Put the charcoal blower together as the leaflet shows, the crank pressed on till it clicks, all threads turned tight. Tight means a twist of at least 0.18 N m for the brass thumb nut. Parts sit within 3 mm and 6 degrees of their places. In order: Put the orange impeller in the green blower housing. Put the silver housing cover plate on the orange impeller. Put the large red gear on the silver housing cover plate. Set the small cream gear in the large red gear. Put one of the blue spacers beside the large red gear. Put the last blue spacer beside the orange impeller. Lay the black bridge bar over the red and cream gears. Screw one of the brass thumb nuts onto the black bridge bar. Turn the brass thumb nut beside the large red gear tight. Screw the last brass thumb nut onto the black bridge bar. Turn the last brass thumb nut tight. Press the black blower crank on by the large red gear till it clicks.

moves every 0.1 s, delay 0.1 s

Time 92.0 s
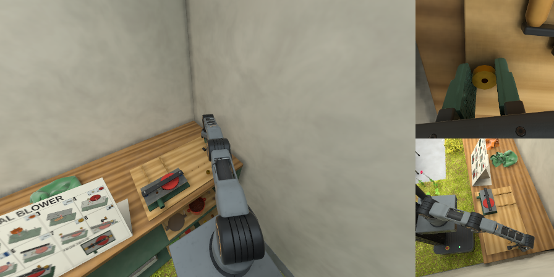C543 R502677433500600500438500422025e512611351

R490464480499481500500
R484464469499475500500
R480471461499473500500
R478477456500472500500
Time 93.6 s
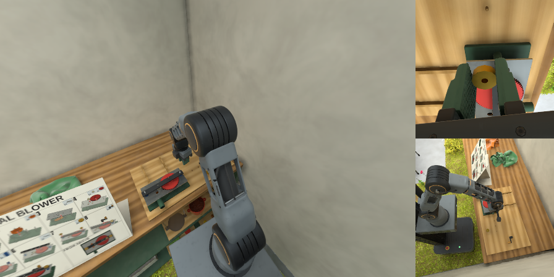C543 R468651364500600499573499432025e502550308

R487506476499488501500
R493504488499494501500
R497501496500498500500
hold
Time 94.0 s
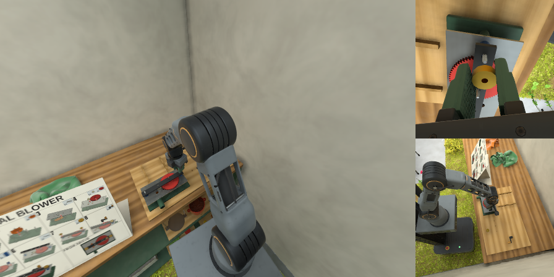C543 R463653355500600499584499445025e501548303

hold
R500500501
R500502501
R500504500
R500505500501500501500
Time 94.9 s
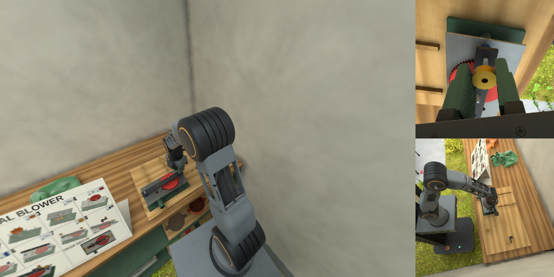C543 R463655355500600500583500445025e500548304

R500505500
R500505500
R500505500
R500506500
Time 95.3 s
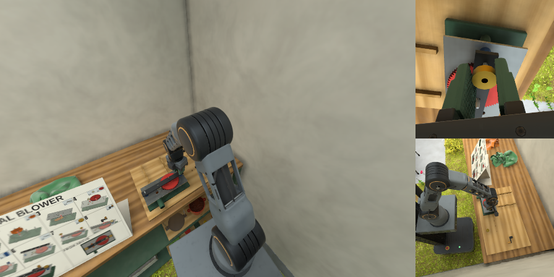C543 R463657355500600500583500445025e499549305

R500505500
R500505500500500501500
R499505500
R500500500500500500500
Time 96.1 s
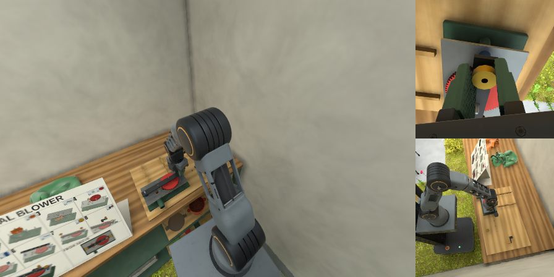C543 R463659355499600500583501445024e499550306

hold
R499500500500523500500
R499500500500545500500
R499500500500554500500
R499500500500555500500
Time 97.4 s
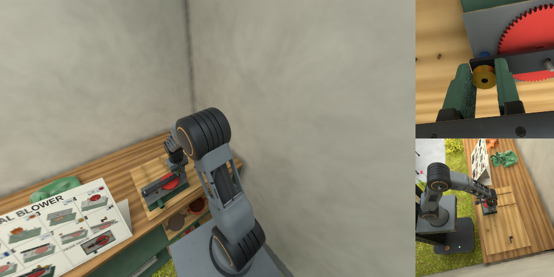C543 R463660355500600500414500449024e499550306

R499500500500555501500
R499500500500556501500
R499500500500556501500
R499500500500555501500
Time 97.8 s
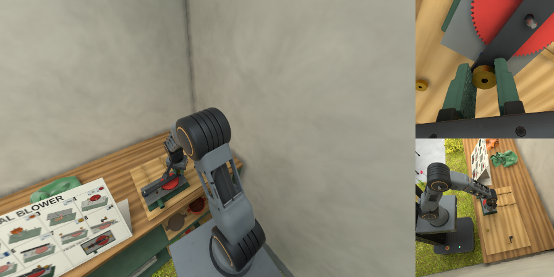C543 R463660355500600500404500526024e499550306

R499500500500555501500
R499500500500555501500
R499500500500555501500
R499500500500555501500
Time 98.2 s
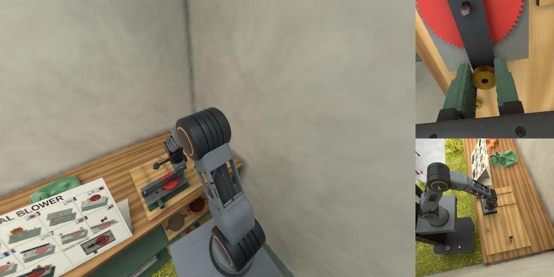C543 R463660355500600500452500588023e499550306

R499500500500556501500
R499500500499555501512
R499500500499555501500
R499500500500552500500
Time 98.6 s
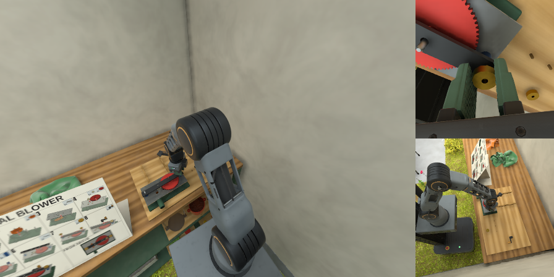C543 R463660355499600499529501596023e499550306

R499500500500533500500
R500500500500512500500
hold
R500500500500500500500
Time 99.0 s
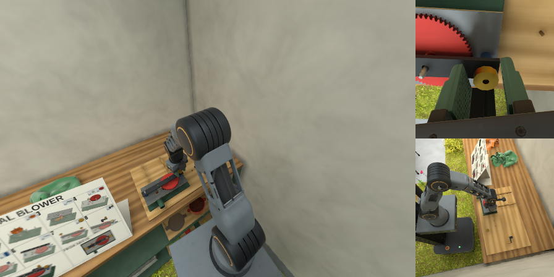C543 R463660355499600500564501577035e499550306

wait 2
R500500500500477500500
R500500500500454500500
R500500500500444500500
R500499500500444500500
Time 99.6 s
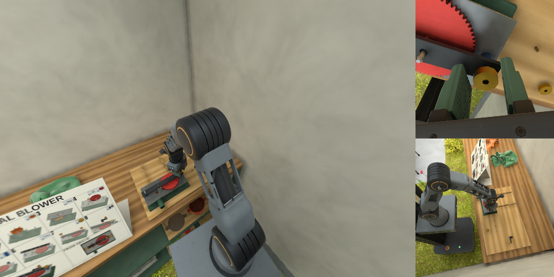C543 R463660355499600500527501596035e499550306

R501499500500444500500
R501500500500444500500
R500501500500443500500
R500500500501443500500
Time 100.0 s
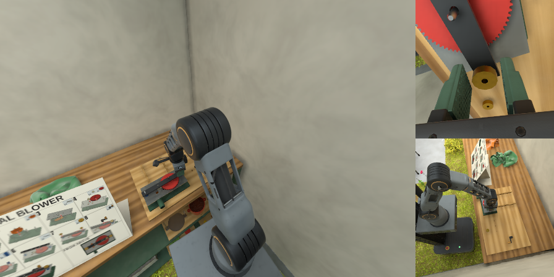C543 R463660355499600499448500586035e499550306

R500500500501444500500
R500500500500444500500
R500500500500444500500
R500500500500444500500
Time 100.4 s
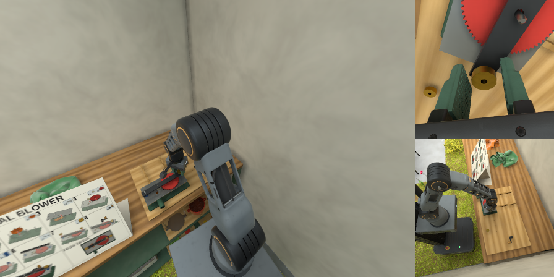C543 R463660355499600499402499520035e499550306

R500500500501443500500
R500500501501443500500
R500500500500444499500
R500499500500444499500
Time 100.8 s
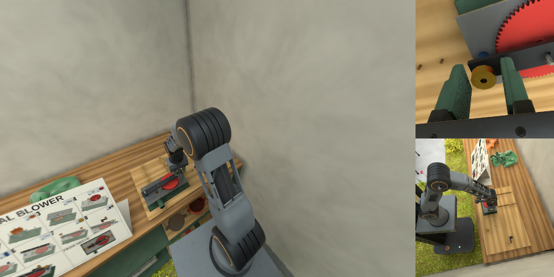C543 R463660355499600500419499442035e499550306

R500500500500444500500
R500500500500443500500
R500500500501444500500
R500500500501444500500
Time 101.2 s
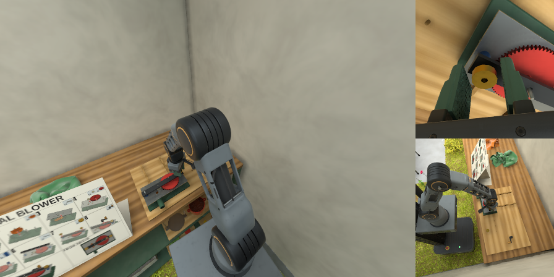C543 R463660355499600500488500401035e499550306

R500500500500444500500
R500500500500443500500
R500500500501443500500
R500500500501444500500
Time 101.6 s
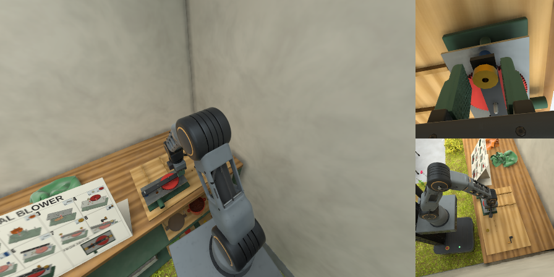C543 R463660355499600500564501423035e499550306

R500500500500444500500
R500500500500444499465
R500500500501444500500
R500500500501447500500
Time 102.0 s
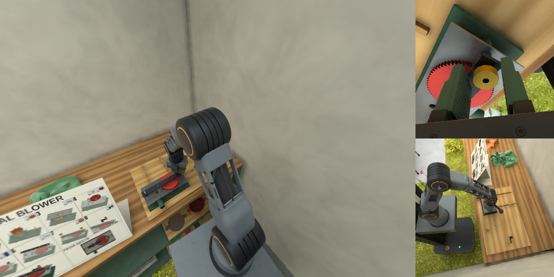C543 R463660355499600500600501495035e499550306

R501500500500466500500
R499499501500487500500
hold
hold
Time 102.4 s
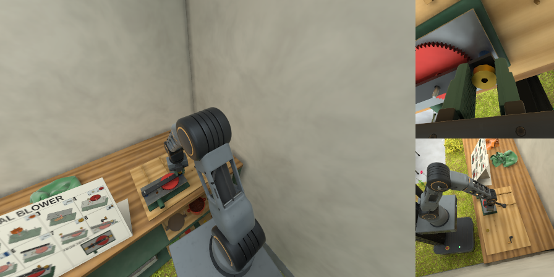C543 R463660355499600500594501535025e499550306

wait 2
R499499501500523500500
R499500501500546500500
R499500501500557500500
R499499501500558500500
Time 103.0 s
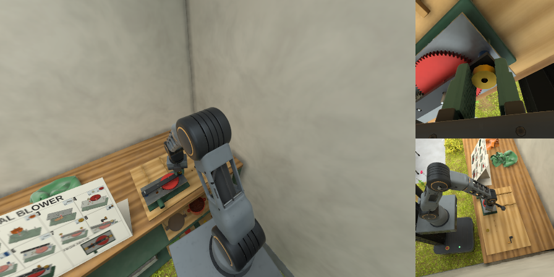C543 R463660355499600500600501504025e499550306

R499500501500557500500
R499500501500557500500
R500500501500558500500
R500500501500557500500
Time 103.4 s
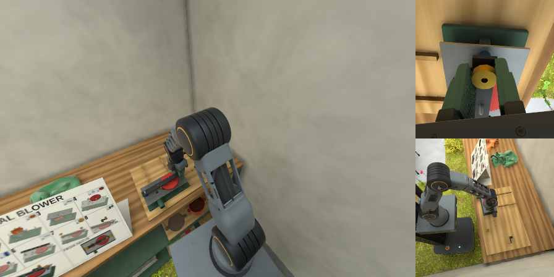C543 R463660355500600500571500429025e499550306

R500500501499557500500
R500499500499557501500
R500500500500557500500
R500500500499556500500
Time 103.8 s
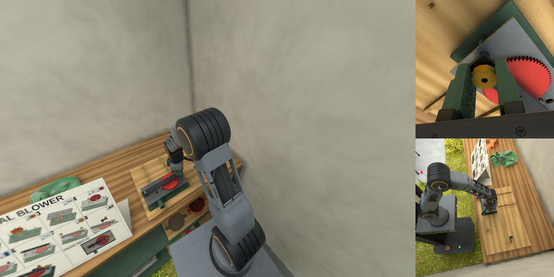C543 R463660355499600500495500400025e499550306

R500500500499556500500
R500500500500557500500
R500500499500557500500
R500500499499556501500
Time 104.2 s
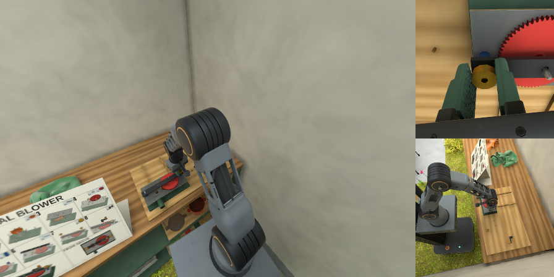C543 R463660356500600500424500435025e498550307

R500500499499556501500
R500500499499557500500
R499500499500557500500
R499500499500556500500
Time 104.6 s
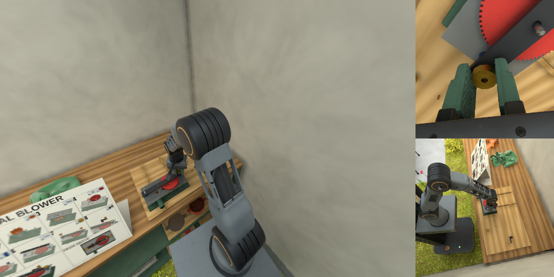C543 R463660356500600499401500512025e499550307

R499500499499556501500
R499500499499557501500
R498500499500557500500
R498500499500556500500
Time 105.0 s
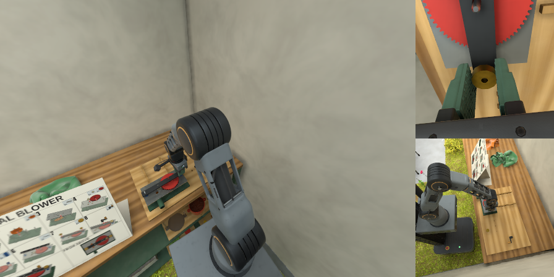C543 R463660355499600499442500581025e499550307

R498500500500556501500
R498500500500557501510
R498500500500557501500
R498500500499553501500
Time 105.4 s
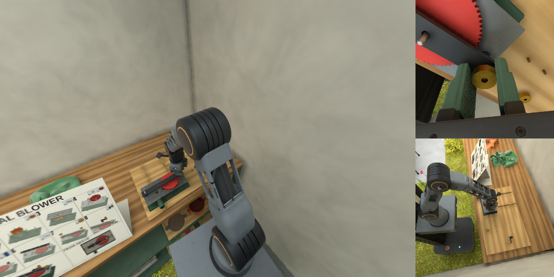C543 R463660355499600500520500598025e499550307

R498500500500533501500
R500500500500513500500
hold
hold
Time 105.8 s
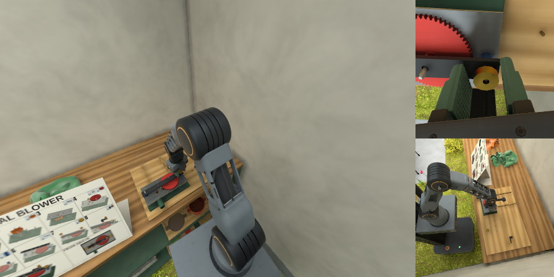C543 R463660355499600500565501576035e499550306

hold
hold
R500500500500477500500
R500500500500454500500
R500500501500444500500
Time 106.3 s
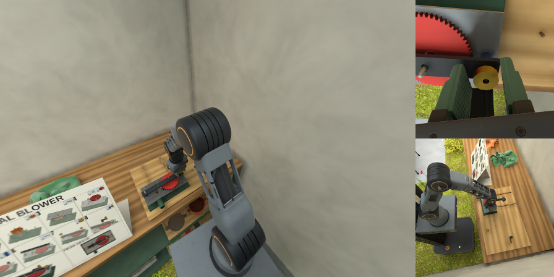C543 R463660355499600500556501583035e499550306

R500500501501444500500
R500500500501443500500
R500499499501443500500
R500499500500444500500
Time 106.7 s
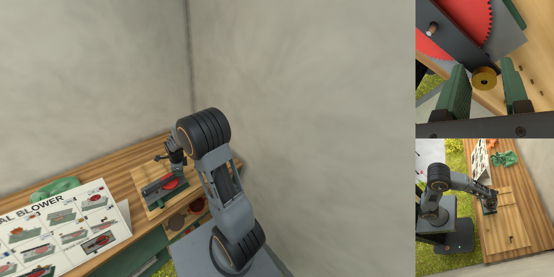C543 R463660355499600500477500597035e499550307

R500500500500444500500
R501501500501444499500
R501500500501443499500
R500499500500443500500
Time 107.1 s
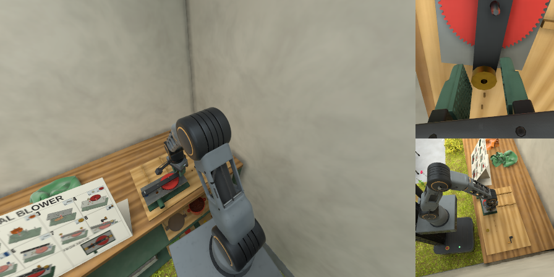C543 R463660355499600500413499550035e499550306

R500500500500444500500
R500500500500444500500
R500500500501444500500
R500500500501444500500
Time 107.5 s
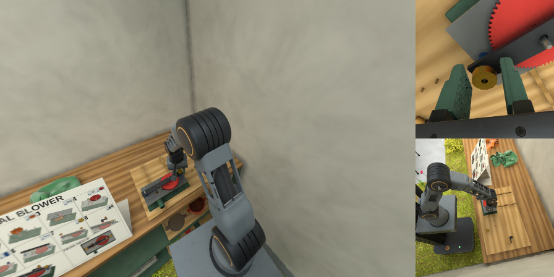C543 R463660355499600500405499470035e499550306

R500500500501444500500
R500500500500444499500
R500500500500443499500
R500500500500443500500
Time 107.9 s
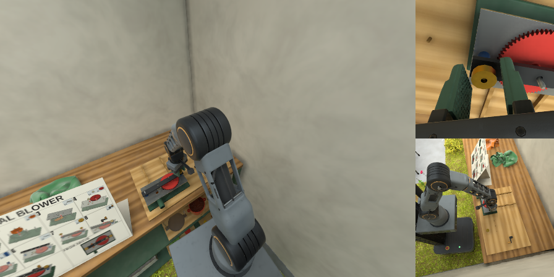C543 R463660355499600500457500410035e499550306

R500500500501444500500
R500500500501444500500
R500500500501444500500
R500500500500444500500
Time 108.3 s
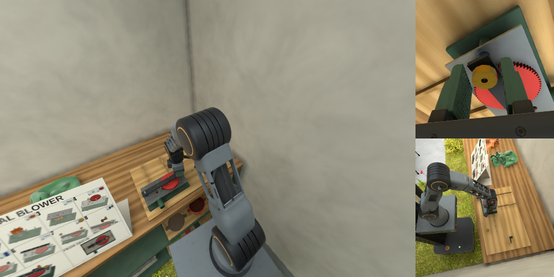C543 R463660355499600500537500407035e499550306

R501500500500444500500
R500500500501443500500
R500500500501443500465
R500500500501444499500
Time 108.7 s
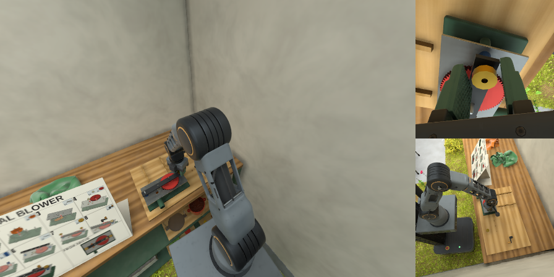C543 R463660355498600500593501464035e499550306

R500500500500448499500
R500500500500466500500
hold
hold
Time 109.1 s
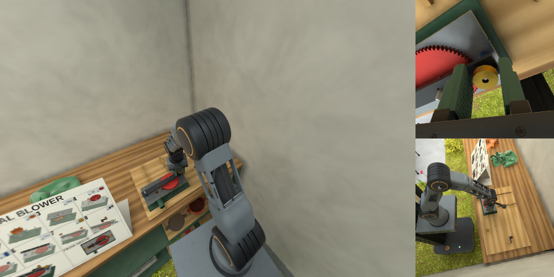C543 R463660355499600500595501532027e499550306

hold
hold
hold
R500500500500523500500
R500500500500545501500
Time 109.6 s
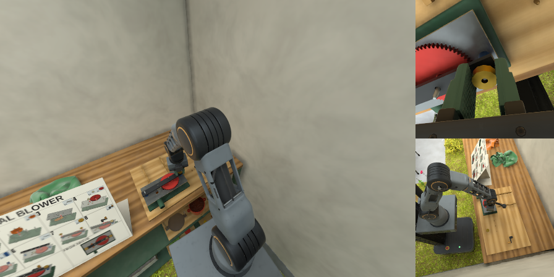C543 R463660355499600500595501531025e499550306

R500500500500555501500
R500500500500556501500
R500500500499557501500
R500500500499557501500
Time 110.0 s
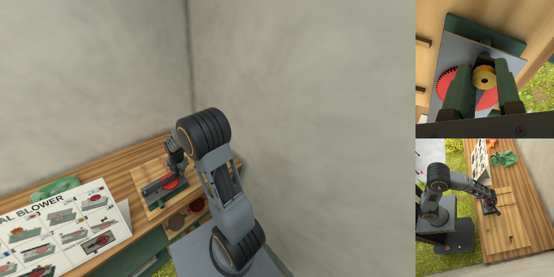C543 R463660355499600500589501453025e499550306

R500500500500557500500
R500500500500556500500
R500500500499556500500
R500500500499556500500
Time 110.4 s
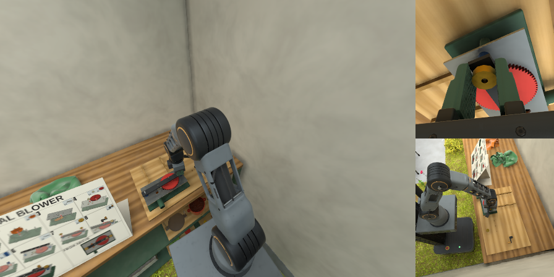C543 R463660355499600500526500403025e499550306

R500500500499556500500
R500500500499556500500
R500500500499557501500
R500500500500557501500
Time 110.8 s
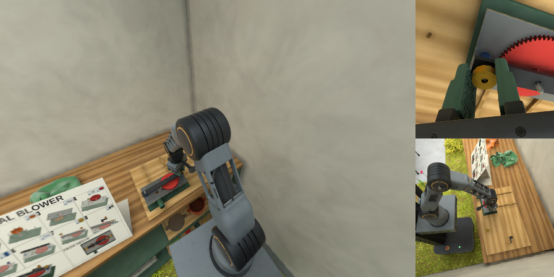C543 R463660355500600500447500415025e499550306

R500500500499557501500
R500500499499556500500
R500500499499556500500
R500500499500556500500
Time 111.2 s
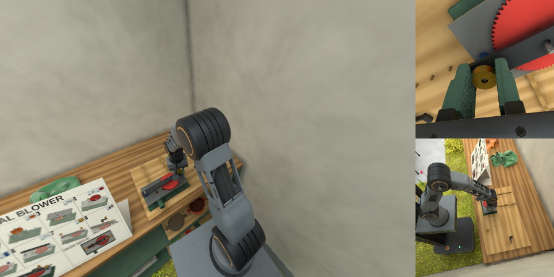C543 R463660355500600500402500481025e499550306

R500500499500556501500
R500500499500557501500
R500500499499557501500
R500500499499556501500
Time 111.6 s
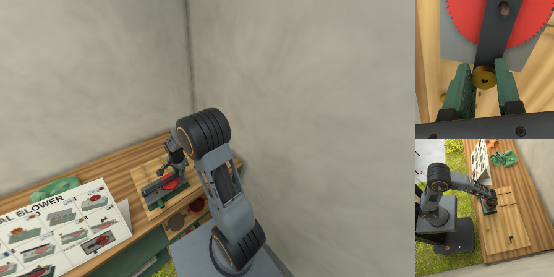C543 R463660355500600500420500559025e499550306

R499500500499556500500
R499500500500556500500
R499500500500556500500
R499500500500557500510
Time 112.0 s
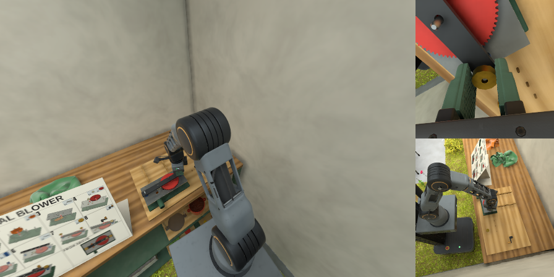C543 R463660355499600499488501599025e499550307

R499500500500557501500
R499500500500553501500
R499500500500533500500
R499500500499512500500
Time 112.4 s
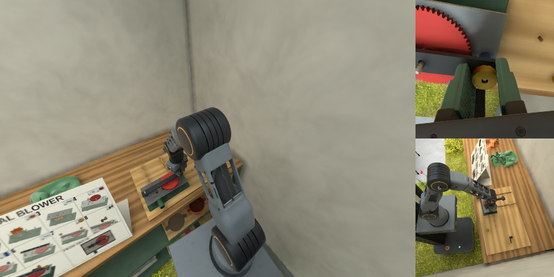C543 R463660355499600500561501579031e499550307

hold
hold
hold
hold
R501499500501477500500
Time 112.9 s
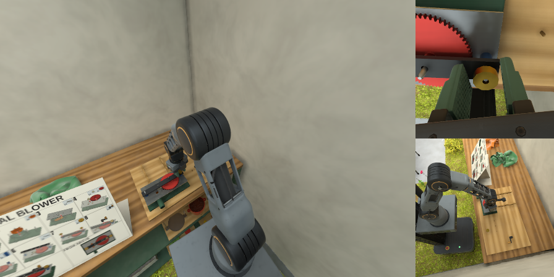C543 R463660355499600499564501577035e499550307

R501499500501455500500
R500500500500445500500
R500501500500444500500
R500500500500443500500
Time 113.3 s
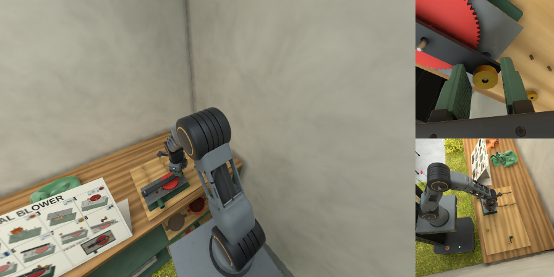C543 R463660355499600499508501600035e499550307

R500499500501443501500
R500500500501444501500
R500500500500444500500
R500500500500444500500
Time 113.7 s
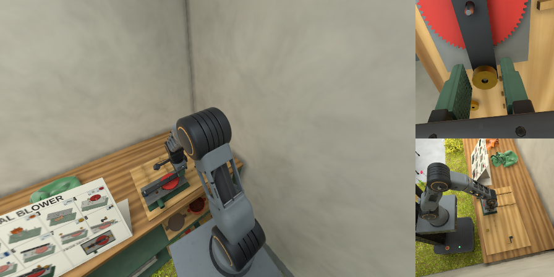C543 R463660355498600499432499573035e499550306

R500500500501444500500
R500500500501444500500
R500500500500443500500
R500500500500443500500
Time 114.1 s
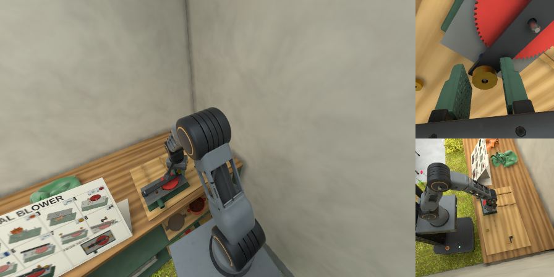C543 R463660355499600499400499500035e499550307

R500500500501444500500
R500500500501444500500
R500500500500444500500
R500500500500444500500
